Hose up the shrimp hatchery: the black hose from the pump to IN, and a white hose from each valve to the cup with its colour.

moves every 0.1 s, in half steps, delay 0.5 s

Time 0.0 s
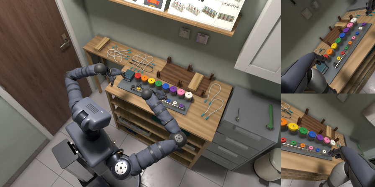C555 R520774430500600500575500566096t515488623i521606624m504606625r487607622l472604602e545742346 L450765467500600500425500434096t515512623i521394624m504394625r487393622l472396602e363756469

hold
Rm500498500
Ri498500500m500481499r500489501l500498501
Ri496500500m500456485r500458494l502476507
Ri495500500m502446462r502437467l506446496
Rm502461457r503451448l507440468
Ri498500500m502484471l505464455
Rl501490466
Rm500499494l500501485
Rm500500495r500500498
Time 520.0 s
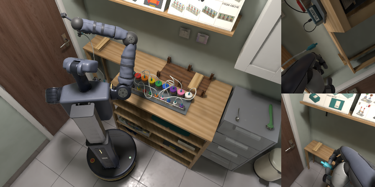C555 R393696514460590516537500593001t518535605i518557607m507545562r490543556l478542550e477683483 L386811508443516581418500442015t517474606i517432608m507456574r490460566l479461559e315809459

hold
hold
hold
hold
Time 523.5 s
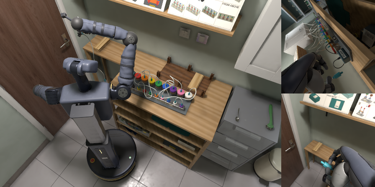C555 R393696514460590516537500593001t518535606i519557607m507545562r490543556l478542550e477683483 L409806496529511595404500529010t517471606i517435608m506457574r490460566l478461560e293787462

L512504540
L512504538498500498500
L510504531498500498500
L507504523
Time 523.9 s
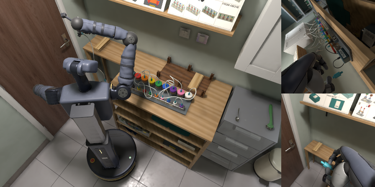C555 R392696514460590516537500593001t518535606i519557607m507545562r490543556l478542550e477683483 L410806499529512595404501529010t517471606i517435608m506457574r490460566l478461560e294786464

L505502517
hold
L501500504
L500500500
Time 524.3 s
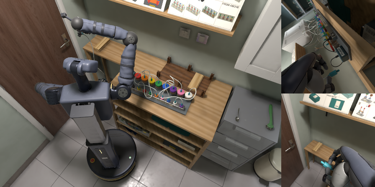C555 R393696514460590516537500593001t518535606i519557607m507545562r490543556l478542550e477683483 L412807507529515595404503529010t517471606i517435608m506457574r490460566l478461560e296785468

hold
hold
hold
Li500501500
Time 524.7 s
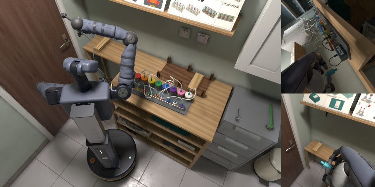C555 R393696514460590516537500593001t518535606i519557607m507545562r490543556l478542550e477683483 L413807509529515595404503529010t517471606i517435608m506457574r490460566l478461560e297785469

L501500506t500495500i501505500
L502500512
L504500509i501505500
Li500505500
Lt500501500i500501499
L498500500t501496497i501506496m500500499r500500499l501500499
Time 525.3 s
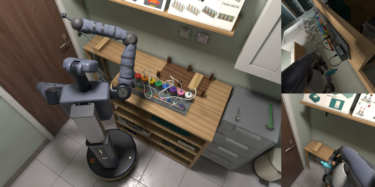C555 R393696514460590516537500593001t518535606i519557607m507545562r490543556l478542550e477683483 L413807509529515595404503529008t517470606i518437608m506457574r490460566l478461560e297785469

Lt501489494i502511493m500500497r500500497l501500497
L500500500t502484491i503515491
Lm500500497r500500497l501500497
Lt502484492i504516491m500500497r500500497l501499497
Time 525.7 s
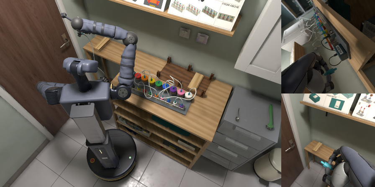C555 R393696514460590516537500593001t518535606i519557607m507545562r490543556l478542550e477683483 L413807511529515595404503529003t517467606i518441608m506457574r490460566l478461560e298785470

Lm500500497
Lm500500497r500500497l500500498
Li504516490m500500497l500500498
Lt502484491m500500497r500499497l500500498
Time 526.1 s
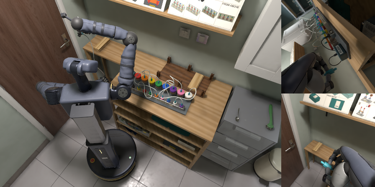C555 R393696514460590516537500593001t518535606i519557607m507545562r490543556l478542550e477683483 L413807511529515595404503529001t518465605i519443607m506456571r490460563l479461557e297785470

hold
Lm500499497l500499499 B500500499
B500500492
Lr500499499l500499499 B500500479
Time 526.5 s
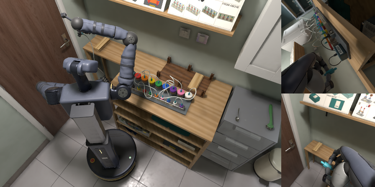C555 R393696514460590516537500593001t518535606i519557607m507545562r490543556l478542550e477683483 L413807511529515595404503529000t518465605i518443608m507456567r490460559l479460554e297785470

B500500464
L504500501 B500500450
R506500500 Lr499499499l500499499 B500500440
B500500432
